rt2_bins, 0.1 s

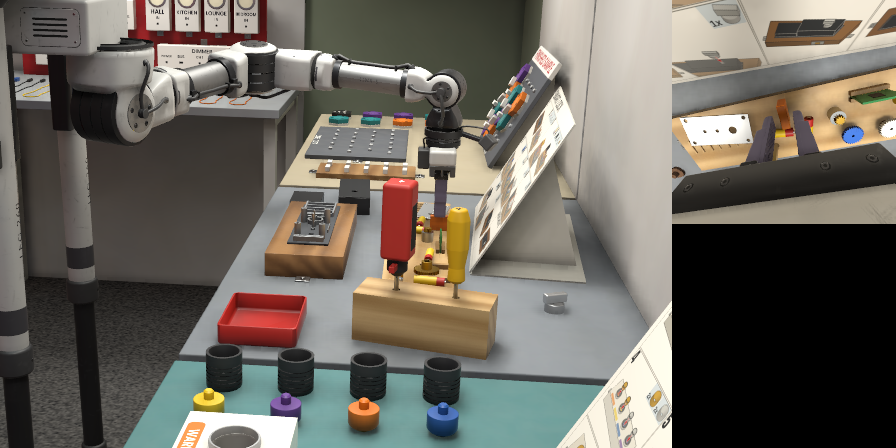R 770 271 919, 1 1 -100, -1 -100 -1, 25. Base. Camera 719 -1506 1405, -8 96 -28, 100 9 2

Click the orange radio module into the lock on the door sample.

0 128 128 124 128 128 128 197 128 128 128
